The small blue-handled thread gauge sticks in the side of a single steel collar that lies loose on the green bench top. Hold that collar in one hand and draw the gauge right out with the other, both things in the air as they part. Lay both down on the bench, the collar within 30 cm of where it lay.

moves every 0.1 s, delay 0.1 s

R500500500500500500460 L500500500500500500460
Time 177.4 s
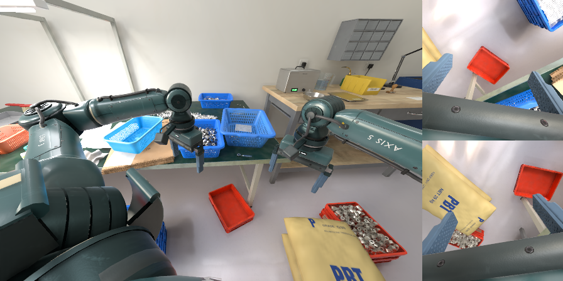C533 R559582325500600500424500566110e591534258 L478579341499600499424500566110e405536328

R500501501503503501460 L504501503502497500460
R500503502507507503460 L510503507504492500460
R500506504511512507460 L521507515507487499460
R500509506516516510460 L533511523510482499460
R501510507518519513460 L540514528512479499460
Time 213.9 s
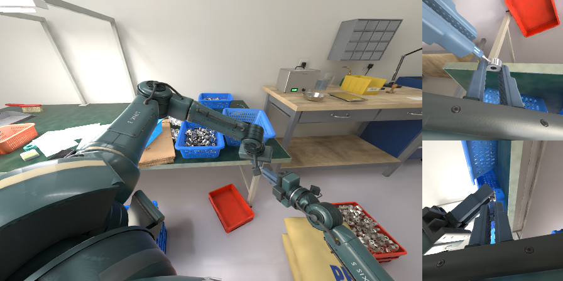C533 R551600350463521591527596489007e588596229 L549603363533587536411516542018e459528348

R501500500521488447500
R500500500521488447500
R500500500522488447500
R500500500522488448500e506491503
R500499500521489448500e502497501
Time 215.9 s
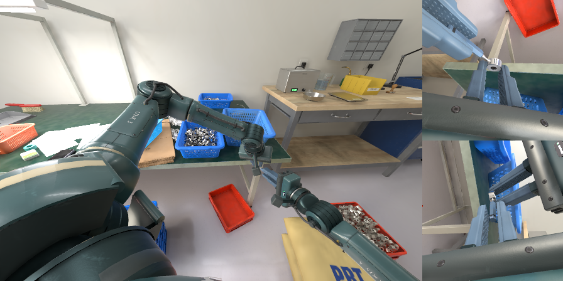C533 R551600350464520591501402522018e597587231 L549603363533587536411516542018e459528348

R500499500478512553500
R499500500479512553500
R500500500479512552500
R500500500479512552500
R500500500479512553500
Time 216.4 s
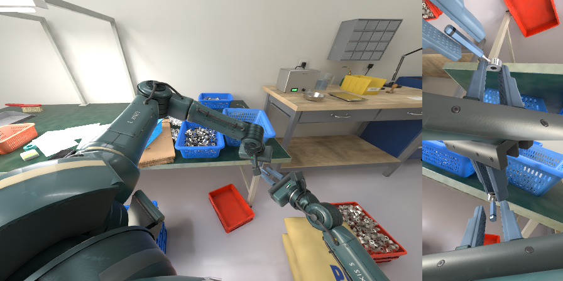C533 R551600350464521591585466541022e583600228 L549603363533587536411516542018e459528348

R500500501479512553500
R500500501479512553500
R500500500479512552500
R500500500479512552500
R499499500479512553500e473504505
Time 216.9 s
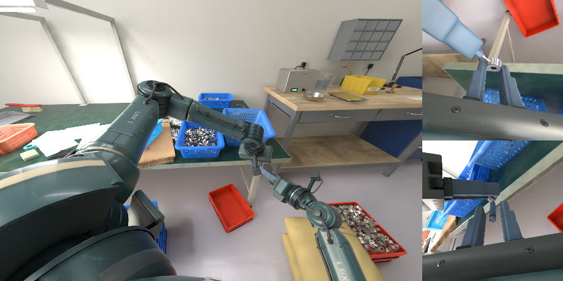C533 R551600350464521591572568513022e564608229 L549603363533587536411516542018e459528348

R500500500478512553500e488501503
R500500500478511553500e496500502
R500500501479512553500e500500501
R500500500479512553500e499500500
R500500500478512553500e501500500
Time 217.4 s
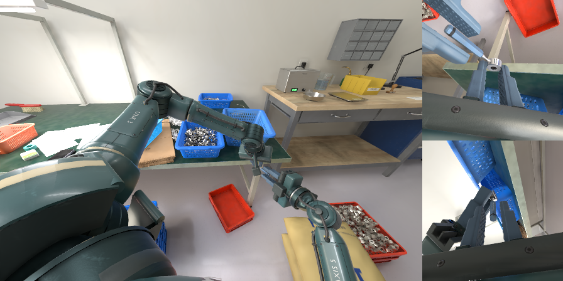C533 R551600350463521591488596474022e557609230 L549603363533587536411516542018e459528348

R500499500478511553494e501500500
R500499500479511553500e500500500
R500500500479512552500e499500500
R500501500481510546500e502500499
R500500500486507534484e500500500
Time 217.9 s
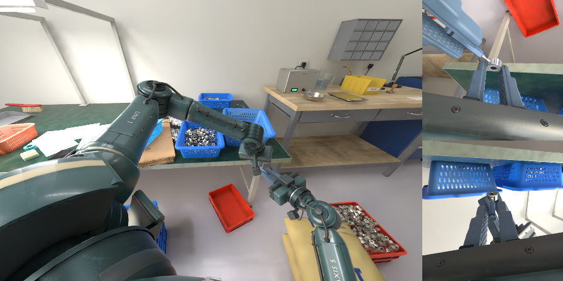C533 R551600350464521591409514461016e557609230 L549603363533587536411516542018e459528348

R500500500498501506500
R500500500509495477500
R500500500516491459500
R500500500520489450500e534492495
R500500500522488447500
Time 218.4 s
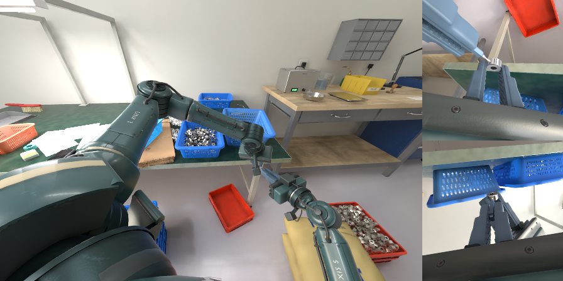C533 R551600350464521591411520460007e563608229 L549603363533587536411516542018e459528348

R500501500521488447500
R500501500521489447500
R501500500521489447500e533482500
R501500500521488447500
R501500500521488447500
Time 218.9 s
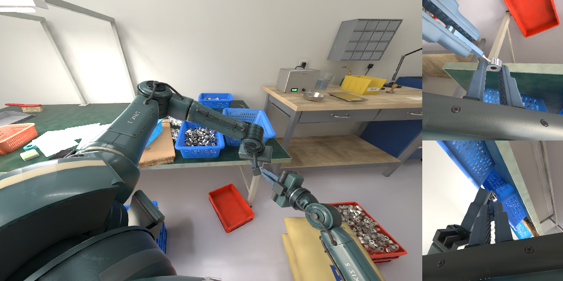C533 R551600350464520591475592469007e581601228 L549603363533587536411516542018e459528348

R501500500521489446500
R501500500521489447500e524475505
R501500500521488447500
R500500500521488447500
R500500500521488447500
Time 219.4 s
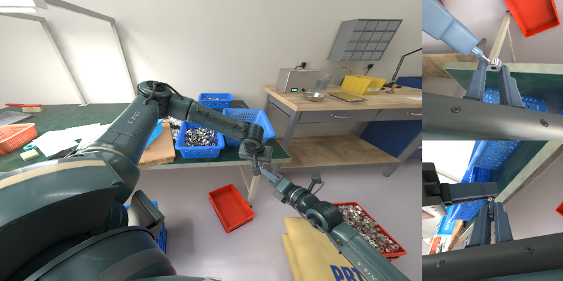C533 R551600350464521591577562516007e596588230 L549603363533587536411517542018e459528348

R500500500521488448500e506491503
R500500500521488448500
R500500500522489448500e500500500
R500499500522488447500e498503499
R500500500521488447500e498503499
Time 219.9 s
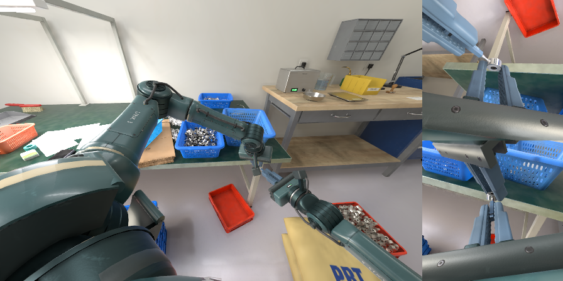C533 R551600350464520591581459541007e599583232 L549603363533587536411516542018e459528348

R500500500521488447500e499501500
R499500500522488447500e500501500
R499500500522488447500e500501500
R499500500520489451500
R500500499512493470500
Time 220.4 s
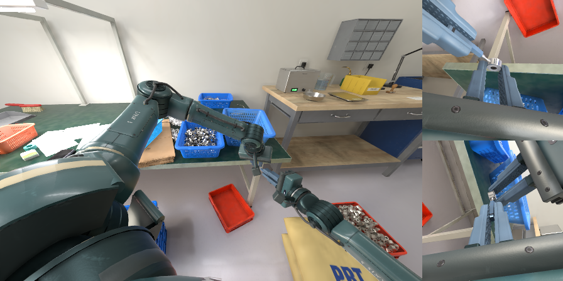C533 R551600351464520591505403524007e599583232 L548603363533588536411516542018e459528348

R500500499504498490500
hold
R499501500500500500500
R500501500498500504515e498503499
R500500500491505523500
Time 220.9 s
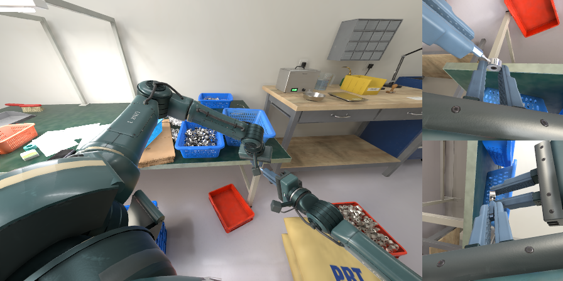C533 R551600350464520591467406508007e599582232 L548603363533587536411516542018e459528348

R500500500483510542500e490515495
R500500500479512551500
R500499500479512553500
R500500500479512553500
R501500500479512553500
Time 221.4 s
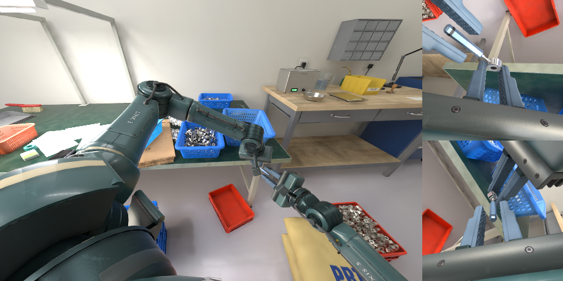C533 R551600350464521591542416535022e593592229 L549603363533587536411516542018e459528348

R500500500479512553500e473522497
R500500500479512553500
R500500500479512552500
R500500500479512552500
R500499501479512553500
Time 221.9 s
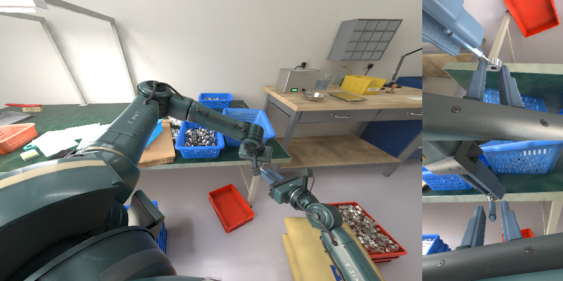C533 R551600350464521591593509535022e577604228 L549603363533587536411516542018e459528348

R500500501479512553500
R499500500479512553500
R499500500479512553500
R500500500479511553500e482502504
R500500500478511553500e496500502
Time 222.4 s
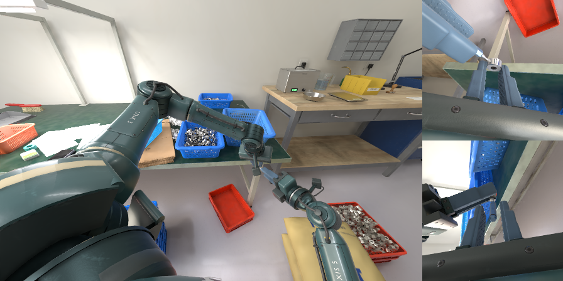C533 R551600350464520591539592495022e558609230 L549603363533587536411516542018e459528348

R501500500478512552500e501500501
R500499500479512552500e503500500
R500500500479512553500e501500500
R500500500478512554494e501500500
R499500500478511553500e499500501
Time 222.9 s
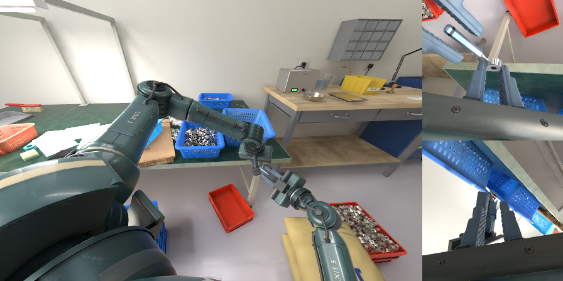C533 R552600350464521591441571461022e557609230 L549603363533587536411516542018e459528348

R500499500479511552500e500500501
R500500500482510546500e501500500
R500500500486508534500e502500499
R500500500497501506500
R500500500509495477484
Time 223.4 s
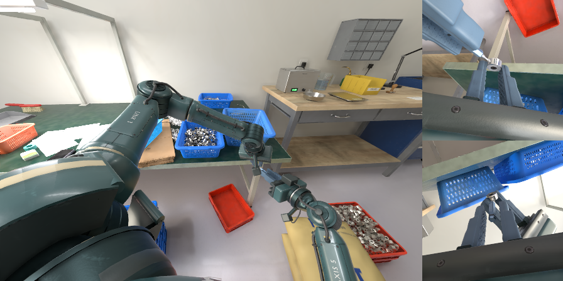C533 R551600350464521591407484466016e557609230 L549603363533587536411516542018e459528348

R500501500517491459500
R500500500520489450500e534492495
R500500500521488447500
R500500500521488447500
R500500500521488447500
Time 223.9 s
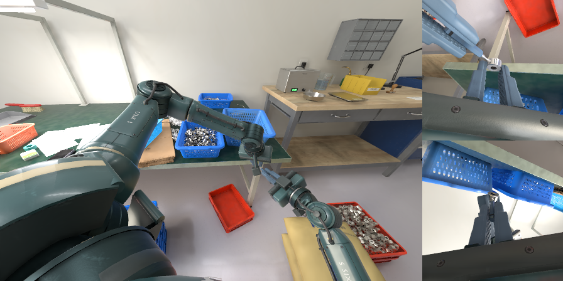C533 R551600350464521591424551458007e572606228 L549603363533587536411516542018e459528348

R500500500521488447500e532482500
R500500500521488447500
R501500500521488447500
R500500500522488447500e527475504
R500500500522488447500
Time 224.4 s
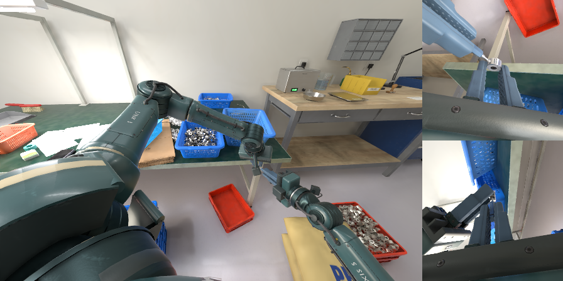C533 R551600350464521591527596488007e588596229 L549603363533587536411516542018e459528348

R500501500521489447500e520476506
R500500500521489447500
R500500500521488448500
R500500500521488448500e505491503
R500500500521488448500e500499500
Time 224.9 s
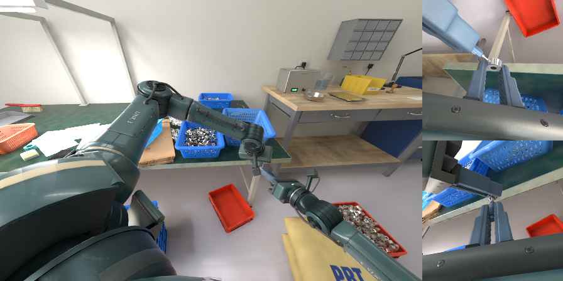C533 R551600350464521591592523531007e599583232 L549603363533587536411516542018e459528348

R500500500521488448500e499501500
R500500500521488447500e500501500
R499500500522488447500e500501500
R499500500522488447500e500500500
R499500500522488447500e501498501
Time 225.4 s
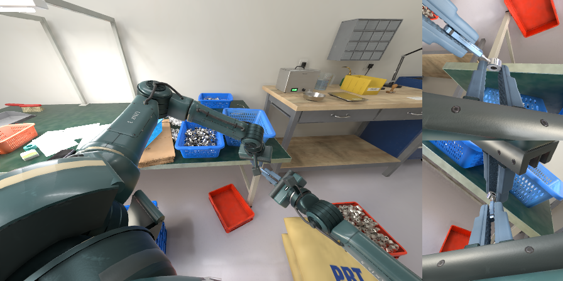C533 R551600350464521591554425538007e599584231 L548603363533587536411516542018e459528348

R499500500521488447500e501497501
R499500500520489450500e501498501
R499500500512493469500
hold
R500500500500499499500
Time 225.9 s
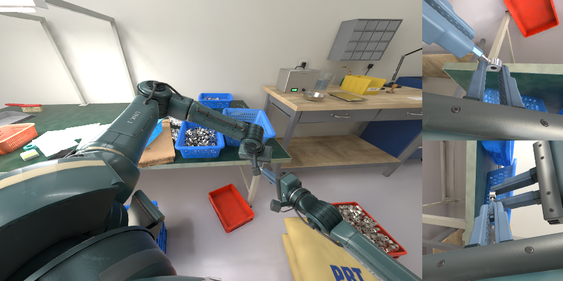C533 R551600350464520591468406509007e599583232 L548603363532588536411516542018e459528348

hold
hold
R500500500491505523515e494510497
R500500500482510545500
R500500500479511552500
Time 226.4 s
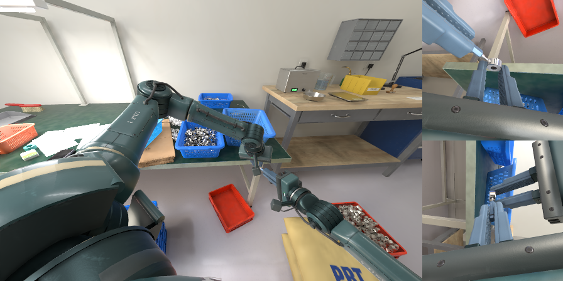C533 R551600350464520591481403514009e598584231 L549603363533587536411516542018e459528348

R500500500479512553500
R500500500478512553500
R500500500479512553500
R500500500479512553500e472522497
R500500500479512553500
